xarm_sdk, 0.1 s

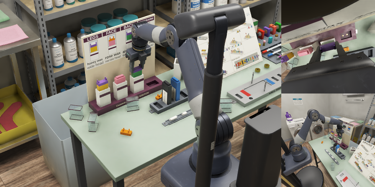R 651 -62 158, 19 0 -98, -1 -100 0, 47. Base. Camera -764 875 1245, 67 -45 -59, -57 -82 -2
arm.set_servo_cartesian([651.0, -61.9, 158.4, -179.9, -11.2, -0.5])
arm.set_gripper_position(366)
base.move(0.0, 0.0, 0.0)

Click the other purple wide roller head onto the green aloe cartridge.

arm.set_servo_cartesian([650.1, -62.4, 158.7, -180.0, -10.1, -0.5])
arm.set_gripper_position(296)
